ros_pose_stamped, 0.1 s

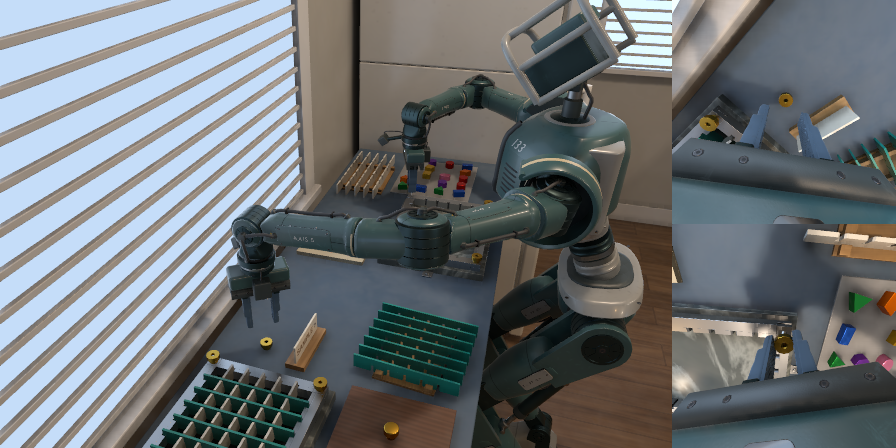R 392 -190 75, 0 0 -100, 31 -95 0, 23. L 545 471 80, 0 0 -100, -80 -59 0, 40. Base. Camera 121 1239 799, 28 -81 -51, -95 -32 -1
right_pose: {position: {x: 0.3922, y: -0.1895, z: 0.0752}, orientation: {x: -0.988, y: -0.156, z: 0.001, w: 0.000}}
right_gripper: {position: 0.0234}
left_pose: {position: {x: 0.5455, y: 0.4709, z: 0.0797}, orientation: {x: -0.893, y: 0.450, z: 0.000, w: 0.001}}
left_gripper: {position: 0.0400}
base: {forward: 0.0000, left: 0.0000, turn_left: 0.000}

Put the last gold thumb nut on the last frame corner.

right_pose: {position: {x: 0.3900, y: -0.1899, z: 0.0752}, orientation: {x: -0.983, y: -0.186, z: 0.001, w: 0.000}}
right_gripper: {position: 0.0108}
left_pose: {position: {x: 0.5452, y: 0.4709, z: 0.0795}, orientation: {x: -0.893, y: 0.450, z: 0.000, w: 0.001}}
